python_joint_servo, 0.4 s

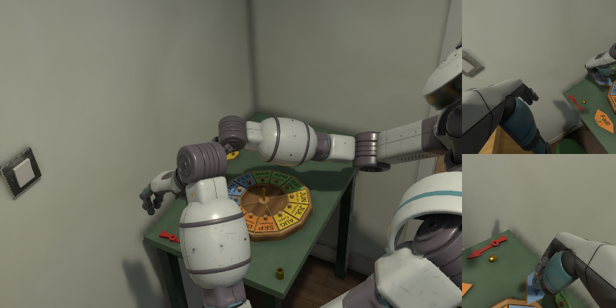R joints 59 24 -38 91 26 -78 23, 818 -115 103, 0 -6 -100, 98 22 -1, 0, tips 21 44 153, 24 72 155, 9 55 79. L joints 58 27 -19 122 28 -112 32, 673 188 315, 0 0 -100, -100 0 0, 119, tips 21 14 152, 30 -130 154, 6 -130 154. Torso joints 511. Base. Camera 45 871 1205, 43 -66 -62, -86 -50 -8
right.servo_j([1.033, 0.420, -0.663, 1.596, 0.452, -1.353, 0.393])
right.gripper.move(0.000)
right.move_thumb(0.021, 0.044, 0.153)
right.move_index(0.024, 0.072, 0.155)
right.move_middle(0.009, 0.055, 0.079)
left.servo_j([1.009, 0.468, -0.336, 2.124, 0.493, -1.953, 0.554])
left.gripper.move(0.119)
left.move_thumb(0.021, 0.014, 0.152)
left.move_index(0.030, -0.130, 0.154)
left.move_middle(0.006, -0.130, 0.154)
torso.move(0.511)
base.move(0.000, 0.000, 0.000)

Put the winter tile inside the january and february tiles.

right.servo_j([1.024, 0.546, -0.663, 1.631, 0.814, -1.245, -0.071])
right.move_thumb(0.022, 0.056, 0.149)
right.move_index(0.026, 0.059, 0.150)
right.move_middle(0.009, 0.055, 0.078)
